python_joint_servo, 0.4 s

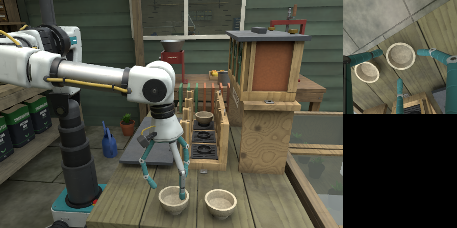R joints 99 73 -107 78 -87 75 66, 552 -511 86, 10 0 -99, -48 88 -5, 92, tips 0 -53 200, 46 26 199, -45 26 200. Torso joints 342. Base. Camera 607 -1057 500, -10 93 -36, 100 9 -2
arm.servo_j([1.732, 1.283, -1.859, 1.362, -1.516, 1.303, 1.143])
arm.gripper.move(0.092)
arm.move_thumb(0.000, -0.053, 0.200)
arm.move_index(0.046, 0.026, 0.199)
arm.move_middle(-0.045, 0.026, 0.200)
torso.move(0.342)
base.move(0.000, 0.000, 0.000)

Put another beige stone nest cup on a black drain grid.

arm.servo_j([1.717, 1.282, -1.863, 1.362, -1.518, 1.282, 1.145])
arm.move_thumb(0.000, -0.053, 0.199)
